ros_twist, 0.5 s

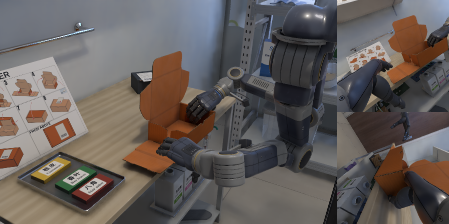R 459 -103 779, 53 23 -81, -4 97 25, 5, tips 14 35 124, 20 54 124, 5 56 125, -13 58 122, -28 62 109. L 325 270 845, 40 -37 -84, -84 23 -50, 96, tips 15 12 123, 21 -106 124, 4 -106 125, -13 -107 122, -28 -104 103. Base. Camera -22 970 1372, 44 -79 -43, -87 -50 2

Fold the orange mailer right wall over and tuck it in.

right_twist: {linear: {x: 0.002, y: 0.000, z: -0.002}, angular: {x: 0.00, y: 0.00, z: 0.00}}
right_gripper: {position: 0.000}
right_thumb: {thumb_x: -0.006, thumb_y: -0.031, thumb_z: 0.012}
right_index: {index_x: 0.001, index_y: 0.016, index_z: 0.006}
right_middle: {middle_x: 0.001, middle_y: 0.008, middle_z: 0.002}
right_ring: {ring_x: 0.000, ring_y: 0.003, ring_z: 0.002}
right_little: {little_x: 0.000, little_y: 0.000, little_z: 0.000}
left_twist: {linear: {x: -0.003, y: 0.000, z: -0.022}, angular: {x: 0.03, y: -0.10, z: 0.05}}
left_gripper: {position: 0.078}
left_thumb: {thumb_x: 0.000, thumb_y: -0.035, thumb_z: 0.002}
left_index: {index_x: 0.000, index_y: 0.025, index_z: 0.002}
left_middle: {middle_x: 0.000, middle_y: 0.023, middle_z: 0.000}
left_ring: {ring_x: 0.000, ring_y: 0.023, ring_z: 0.001}
left_little: {little_x: 0.000, little_y: 0.020, little_z: 0.010}
cmd_vel: {linear: {x: 0.000, y: 0.000}, angular: {z: 0.000}}
